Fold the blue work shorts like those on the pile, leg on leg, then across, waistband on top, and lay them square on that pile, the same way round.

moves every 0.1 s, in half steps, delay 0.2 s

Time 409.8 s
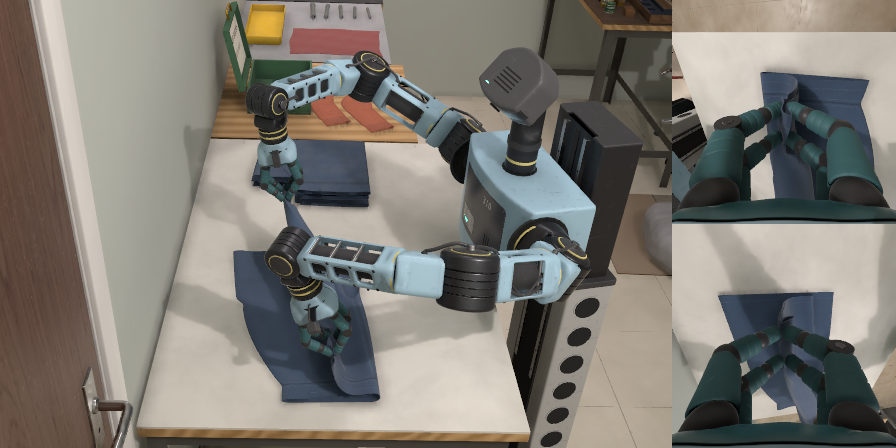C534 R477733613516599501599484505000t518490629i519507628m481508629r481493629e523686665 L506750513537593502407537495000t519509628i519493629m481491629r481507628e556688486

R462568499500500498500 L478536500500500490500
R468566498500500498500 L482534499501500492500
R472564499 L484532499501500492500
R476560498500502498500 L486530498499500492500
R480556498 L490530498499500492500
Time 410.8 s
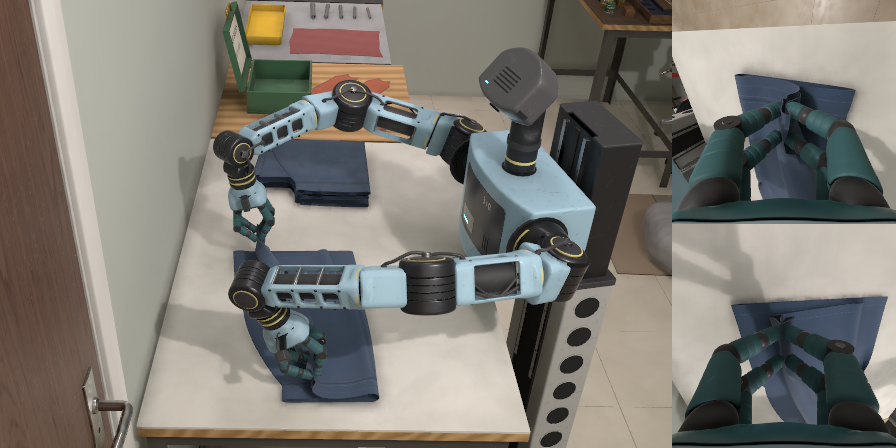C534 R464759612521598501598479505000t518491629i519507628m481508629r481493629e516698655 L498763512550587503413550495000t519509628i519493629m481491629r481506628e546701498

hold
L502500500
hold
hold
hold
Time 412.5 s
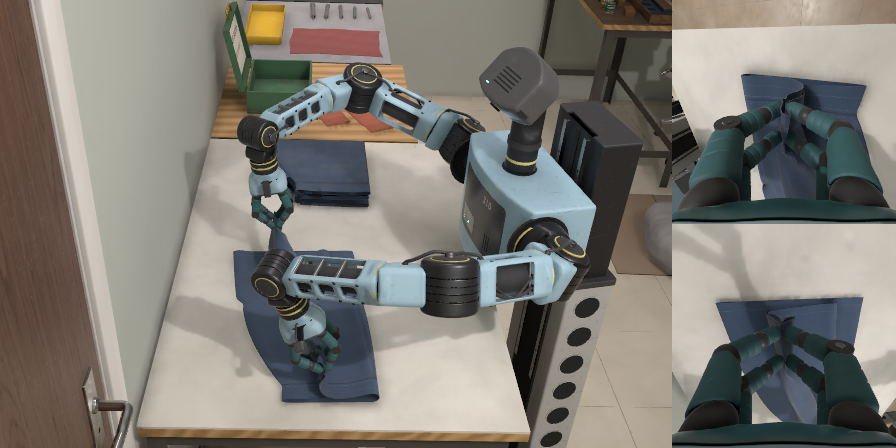C534 R479745614514599501599486505000t518491629i519506628m481508629r481493629e523690669 L505757513536593502407536495000t519509628i519493629m481491629r481507628e555691486

R566432504499500504500 L535470500499500516500
R566432504499500504500 L535470500499500514500
R566434504499500506500 L534470502499500514500e543476473
R569434502 L534468502499500516500e543476475
R568434504501500506500 L534470502499500516500e545480476
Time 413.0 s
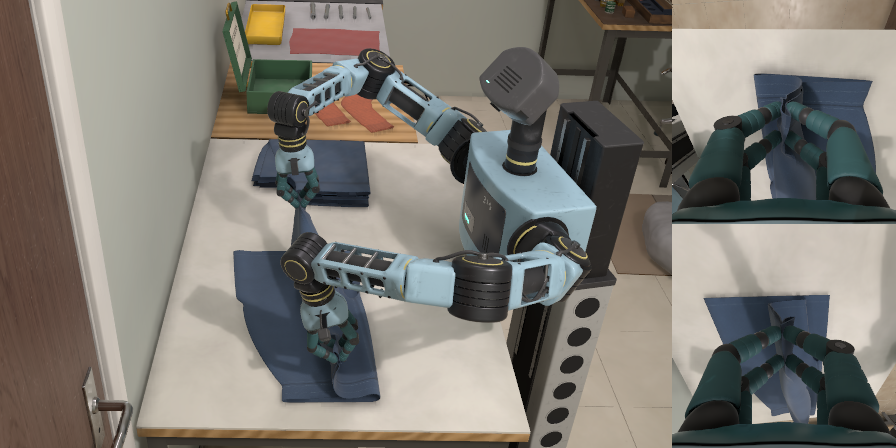C534 R492731615509600500599491505000t518491629i519506628m481508629r481493629e530685677 L512751513525597501403525495000t519509628i519493629m481491629r481507628e565686478

R568432504 L536468502499500516500
R566434504501502504500e530474516 L534470502501500516500
R564442504499502504500 L534470502501500514500
R560452503499500504500 L535470500499500514500
R558460502499500504500 L534470502499500514500
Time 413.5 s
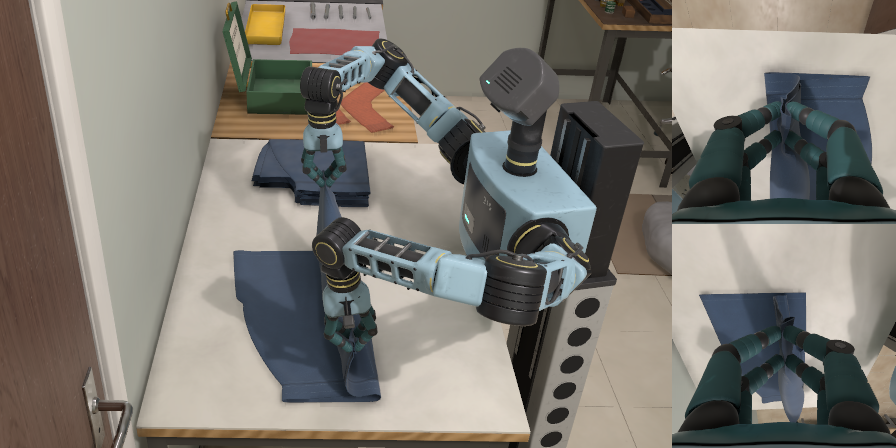C534 R506718615504600500600496505000t518490629i519506628m481508629r481493629e537680681 L519745513512599501401512495000t519509628i519493629m481492629r481507628e575682472

R556464504501500504500 L534470502499500516500
R556464504501500506500 L534472502499500516500
R556464504 L535472500499500514500
R552474503 L532480502
R546486502500500500500 L528488501499500504500
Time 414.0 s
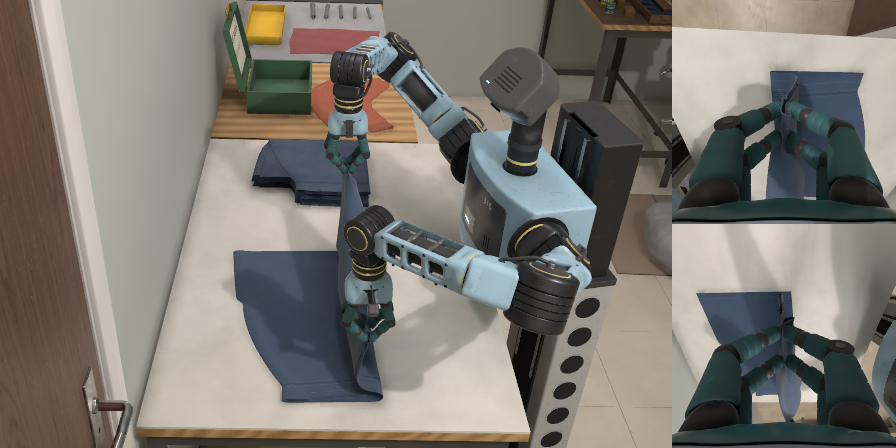C534 R516711616500600500600500505000t518490629i519506628m481508629r481493629e541678684 L525739514502600500400502495000t519509628i519493629m481492629r481507629e585682467

R540494503 L526496503
R536500502 L522498502
R522506502 L512504500501500496500
R508512501 L500510500501500494500
R494516501 L492516499499500492500
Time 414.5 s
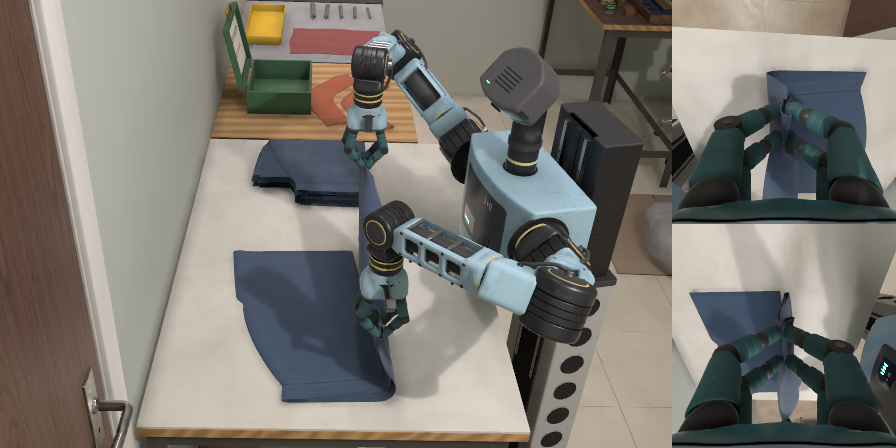C534 R524710616500600500600500505000t518490629i519506628m481508629r481493629e543678686 L530738514501600500400501495000t519509629i519493629m481492629r481507629e589683466

R486520499 L486518499499500492500
R480526500 L480524498500500490500
R474530499500500498500 L474528499501500486500
R468534498 L470532499501500484500
R464536500501500496500e489508494 L467532500501500484500e451498526
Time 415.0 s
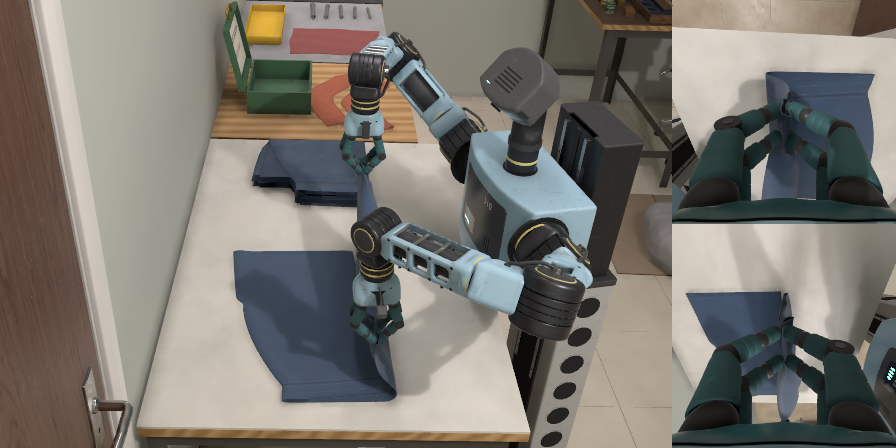C534 R520715616501600500600499505000t518491629i519506628m481508629r481493629e542680686 L526743514509600500401509495000t519509628i519493629m481492629r481507628e583683468

R464536500499500496500 L466532498501500486500e453500526
R465536500499500496500 L468532498501500486500
R465536500 L468532498501500486500
R468534498500500498500 L470532499501500486500
R478524500 L480522500
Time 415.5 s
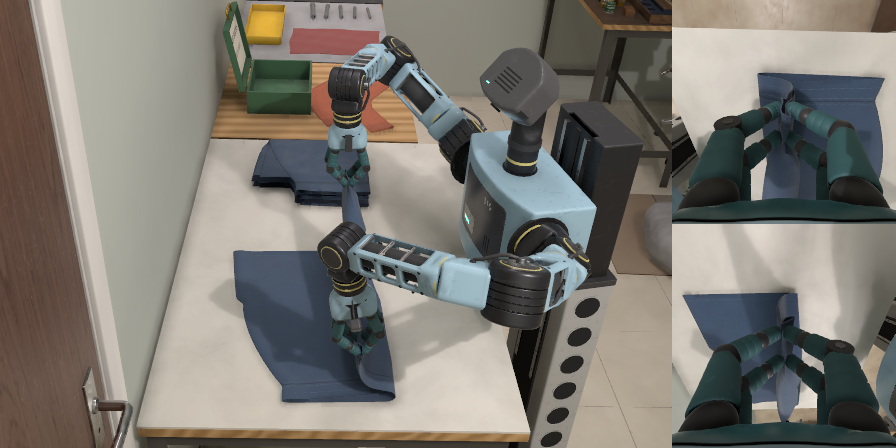C534 R512723616505600500600495505000t518491629i519506628m481508629r481493629e539682685 L518750513521598501402521495000t519509628i519493629m481492629r481507628e572684473

R490512500 L490512500
hold
hold
hold
hold
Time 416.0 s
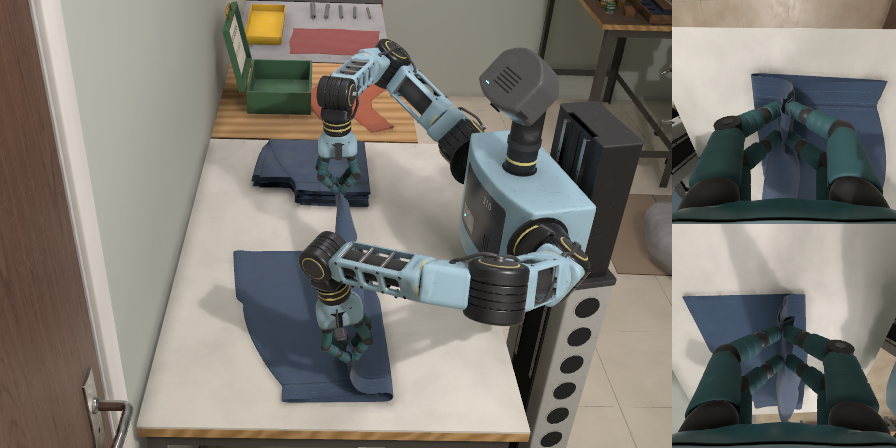C534 R510726616505600500600495505000t518491629i519506628m481508629r481493629e538683684 L516753513524597501403524495000t519509628i519493629m481491629r481507628e568685475

hold
hold
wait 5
R494498499 L494498499500500498500
R486498499500500498500 L486498499501500494500
R478498498 L480500500501500492500
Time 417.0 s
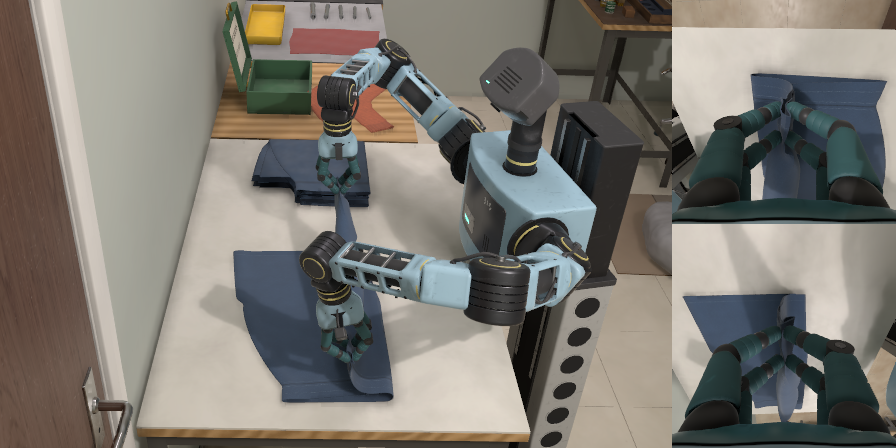C534 R510726615505600500600495505000t518491629i519506628m481508629r481493629e538683684 L516753513524597501403524495000t519509628i519493629m481491629r481507628e568685476

R476498500 L478500500499500492500
R476496500 L478500500499500492500
R478496500500500500500 L478500498499500492500
R478496500 L478500498499500492500
R478498500 L480500498501500492500
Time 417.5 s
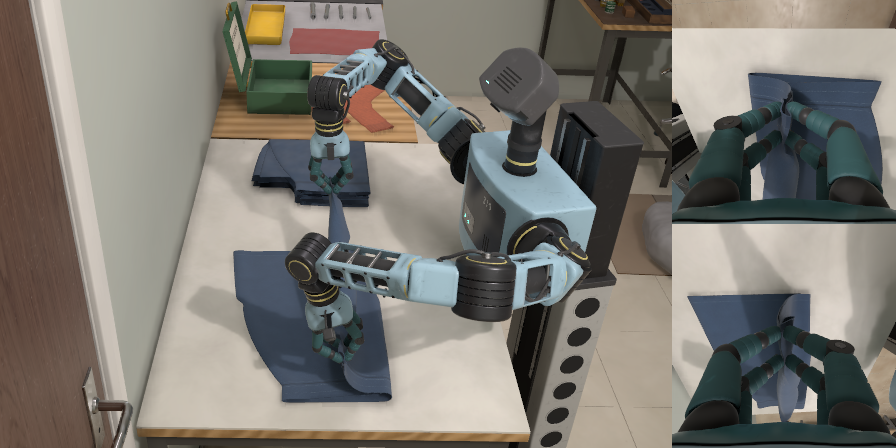C534 R505725615506600501600493505000t518491629i519506628m481508629r481493629e536683682 L511753513530595501405530495000t519509628i519493629m481491629r481507628e562686480

R484498499500500500500 L486500499
L494500501500500498500
L500498500
hold
hold
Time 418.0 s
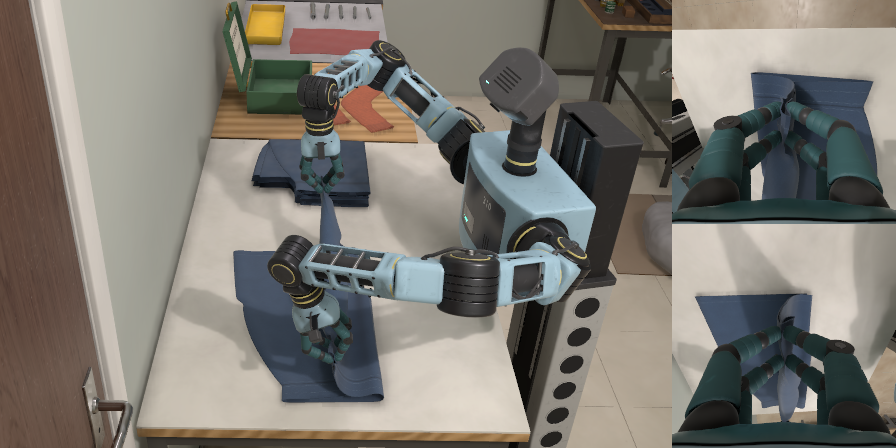C534 R501725615507600501600493505000t518491629i519506628m481508629r481493629e534682681 L508753513534594502406534495000t519509628i519493629m481491629r481507628e559688483

hold
hold
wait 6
R494508499498500498500 L498502500
R484520499 L494508499500500498500
R472532499501500496500 L490512500
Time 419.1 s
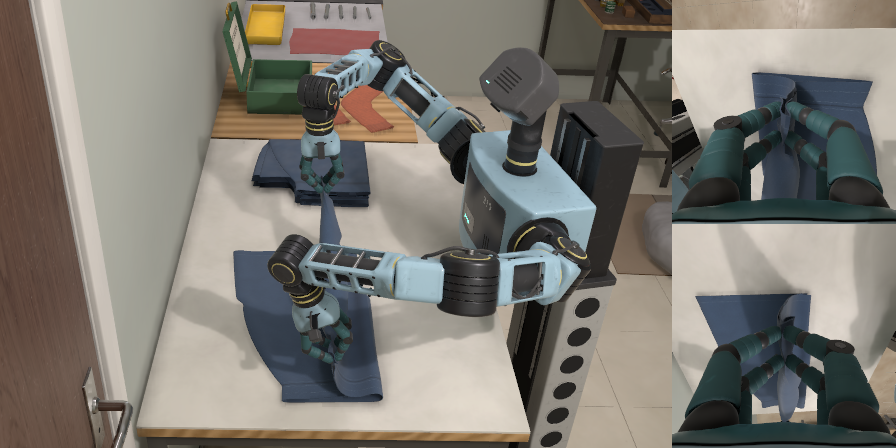C534 R501725615507600500600493505000t518491629i519506628m481508629r481493629e534683681 L508753513534594502406534495000t519509628i519493629m481491629r481507628e559688483

R465538500501500496500 L488514500501500496500
R462542499501500496500 L486516499
R460546499499500496500 L486516499501500496500
R456548498499500494500 L484518499499500496500
R452552497e475512471 L482520499499500496500
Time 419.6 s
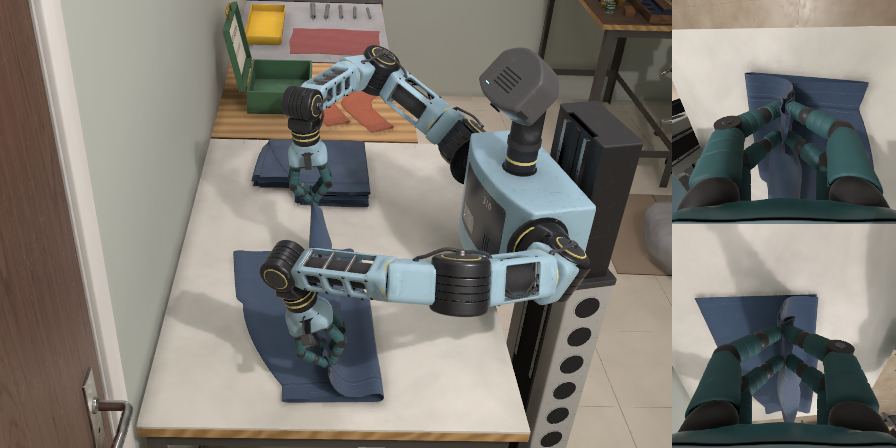C534 R492735615512599500599488505000t518491629i519507628m481508629r481493629e530685678 L505756513537593502407537495000t519509628i519493629m481491629r481507628e556690485

R450554497501500494500 L480522498499500496500
R450556497501500494500 L480522498501500496500
R448558497 L480522498501500496500
R446560496501500496500 L480522498501500496500
R445560498501500496500 L480522498501500496500
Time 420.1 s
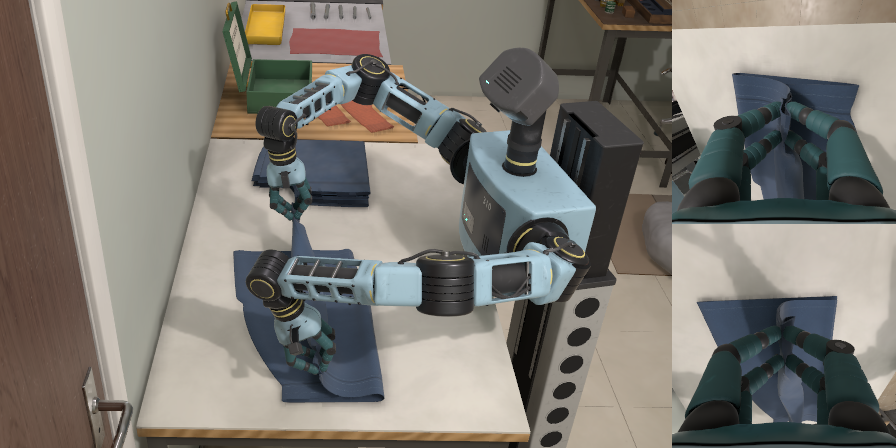C534 R481747614517599501598483505000t518491629i519507628m481508629r481493629e525689671 L500761513541591502409541495000t519509628i519493629m481491629r481506628e551695490

R448558497499500494500 L480522498499500496500
R448556497499500494500 L480520498499500496500
R450554497 L482520501499500496500
R452552497501500496500 L482520499501500496500
R456550498501500496500 L484520499
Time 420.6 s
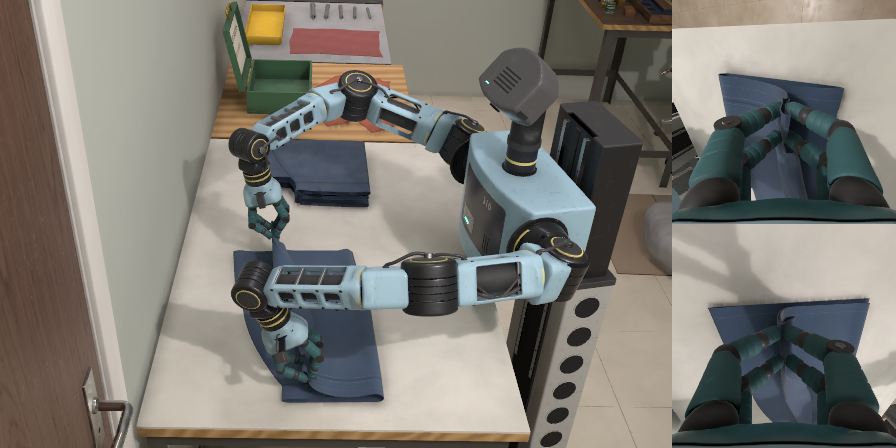C534 R470759614522598501597478505000t518491629i519507628m481508629r481493629e518696661 L495766512544590502410544495000t519509628i519493629m481491629r481506628e546701497

R460546497501500496500 L486518499500500498500
R462542497500500498500 L488516500500500498500
R466538496500500498500 L490514500498500498500
R472532497500500498500 L492510499498500498500
R484520499 L496506499
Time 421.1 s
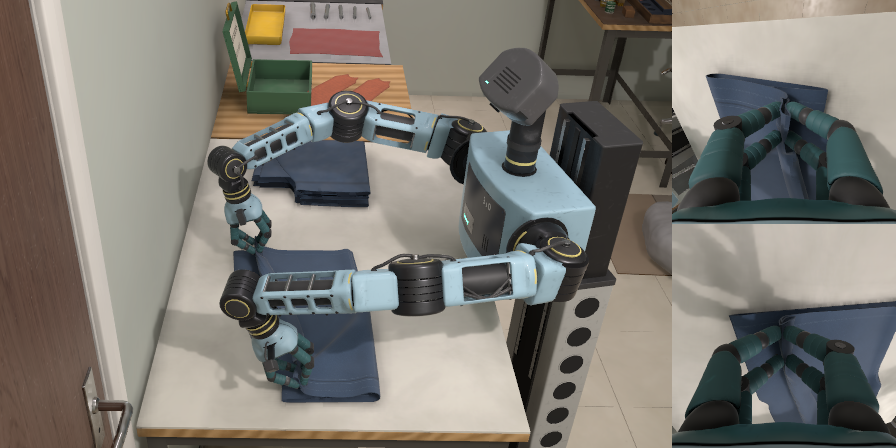C534 R461768613526597501597474505000t518491629i519507628m481508629r481493629e514704650 L492769512546589503411546495000t519509628i519493629m481491630r481506628e542707505

hold
L504500501
R502498500
hold
hold
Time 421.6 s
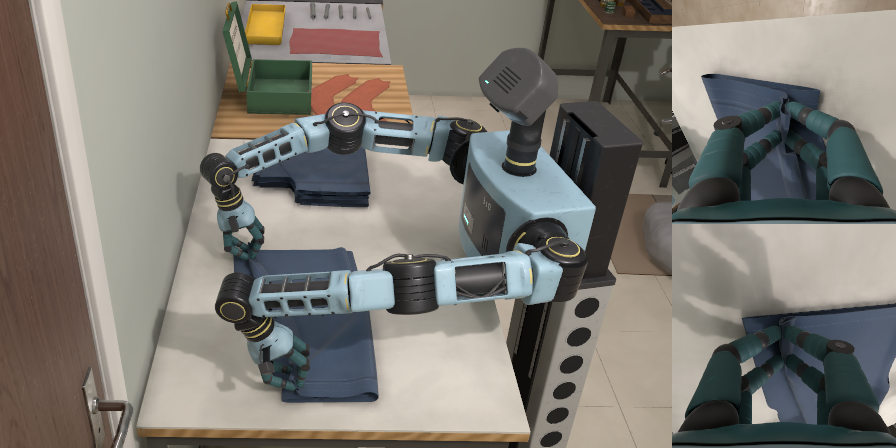C534 R459771613526596501596474505000t518491629i519507628m481508629r481493629e513706646 L491770512547588502412547495000t519509628i519493629m481491630r481506628e541710508

hold
hold
hold
L508498499
hold
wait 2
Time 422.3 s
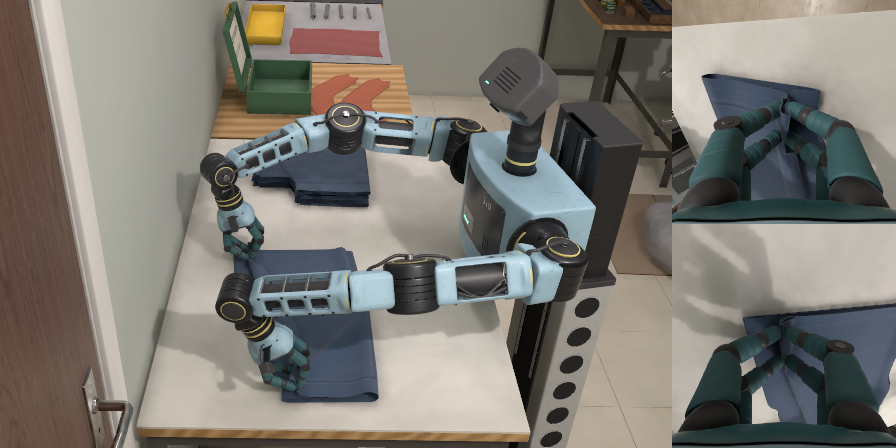C534 R459771613526597501596474505000t518491629i519507628m481508629r481493629e513706645 L491770512547588502412547495000t519509628i519493629m481491630r481506628e541709507

hold
R502500500t500521488i500470479m500467477r500531478 L506500501502500502500t500480489i500531478m500533477r500470479
Rt500518491i500474483m500471482r500528482 L504500501501500504500t500483491i500527482m500529481r500474483
R502502500t500512494i500481489m500479488r500520488 Lt500488495i500519489m500521488r500481489
R502502500t500501500i500498499m500496498r500503498 L502498498499500506500t500499500i500503498m500505497r500498498
R494500501499500504500t500492502i500510502m500508501r500491502 L498498500498500510500t500508502i500491502m500492501r500510502
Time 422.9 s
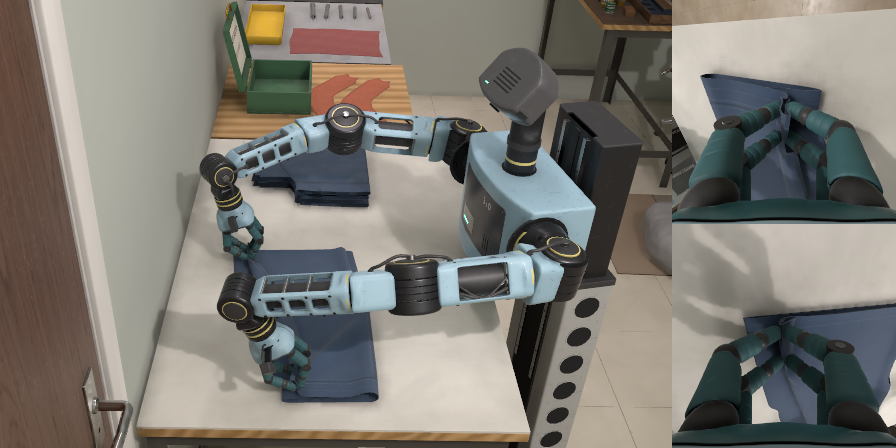C534 R459771613526597501596474505000t518490629i519507629m481508629r481493629e513707645 L491770512545589503411545495000t519509629i519493629m481491630r481507628e542708506

R486500499499500508500t500490502i500513502m500511502r500488502 L490496498499500514500t500511503i500488502m500489502r500513503
R480498498500500512500t500490502i500512502m500512502r500487502 L486496499499500514500t500511502i500487502m500488502r500513503
R478498498500500512500t500495501i500507501m500507501r500493501 L484498499499500516500t500505501i500492501m500493501r500507501
R476498498500500512500m500503500 L482498501499500516500i500497500m500497500
R478500500500500512500m500501500r500499500 L482498499499500516500i500499500m500499500
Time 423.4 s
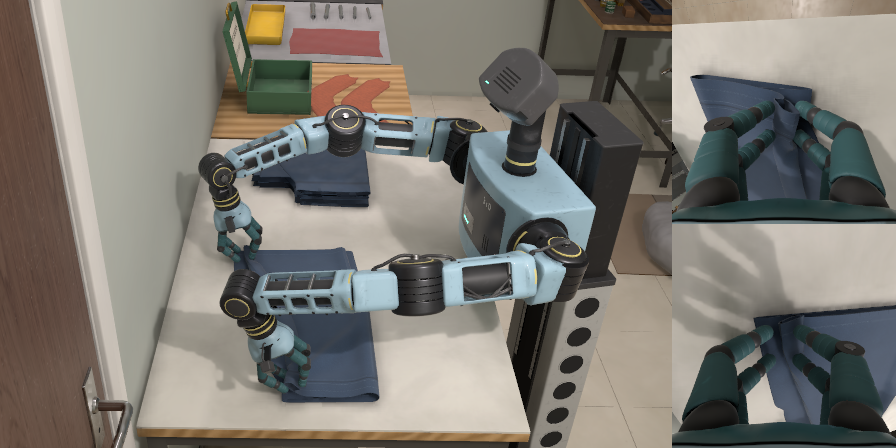C534 R455771613521598501598479505024t518480631i519520631m481520631r481480631e513707644 L488770512538593502408538495024t519521631i519480631m481480631r481520631e543705503

R478500500500500512500 L482498499499500516500
R478500500499500514500t500499500i500502500m500502500r500498500 L484498499499500516500t500501500i500498500m500499500r500501500
R478500498499500514500 L484498499501500516500
R478498498499500514500t500498500i500502500m500502500r500498500 L484498499501500516500t500502500i500498500m500498500r500502500
R478498500500500512500 L482498499499500516500
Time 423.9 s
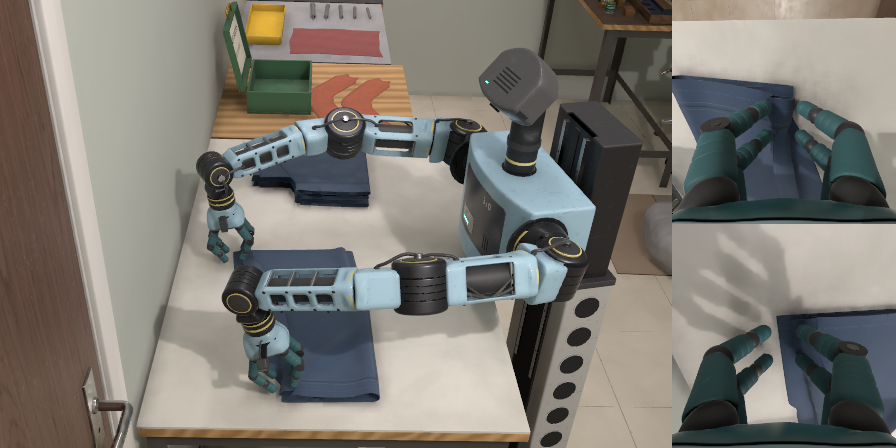C534 R449772613513599501599487505027t518479631i519522631m481522631r481478631e513708642 L484770512527596501404527495027t519521631i519478631m481479631r481521631e544703501

R478498500500500512500t500497500i500502500m500502500r500498500 L482496499499500516500t500503500i500498500m500497500r500503500
R482492499498500510500r500498500 L484490499499500518500
R488482500499500508500t500497500i500503500m500503500r500497500 L488482500498500520500t500503500i500497500m500497500r500503500
R494474499499500508500 L492476499498500520500
R496472499501500508500t500497500i500503500m500503500r500497500 L492472499498500520500t500503500i500497500m500497500r500503500e518468481
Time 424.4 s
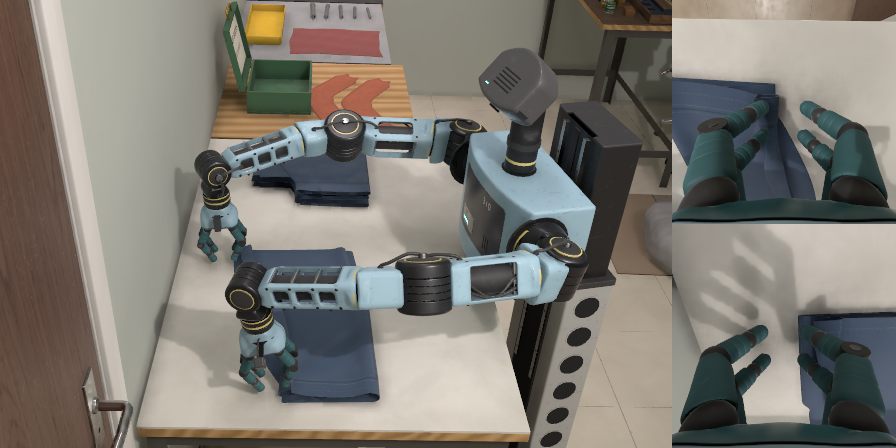C534 R444771612505600500600495505033t518475631i519524631m481524631r481476631e513708640 L479769512515599500401515495033t519525631i519476631m481475631r481524631e546701497

R496472501 L492472499500500520500
R496474501501500506500 L492474501501500518500
R498482502499500504500 L496482499500500512500
hold
hold
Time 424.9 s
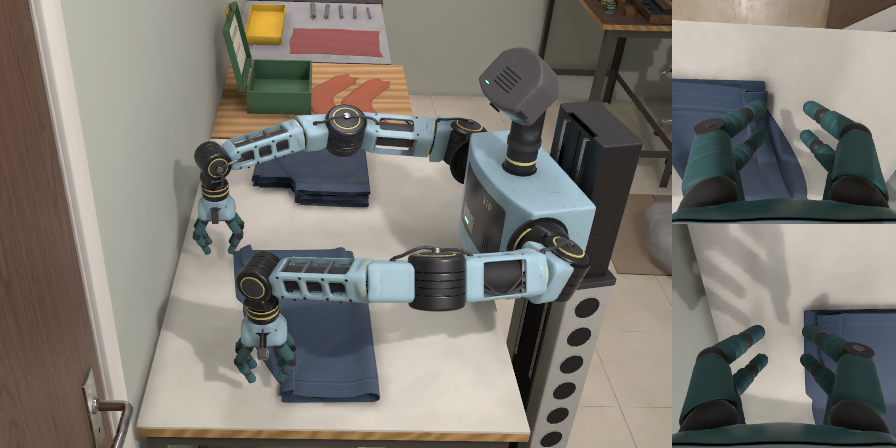C534 R442765612500600500600500505038t518472631i519527631m481527631r481473631e513705641 L477764512501600500400501495039t519528631i519473631m481473631r481527631e549694493

L502498500
R504498501
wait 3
R506498501 L502498500
hold
hold
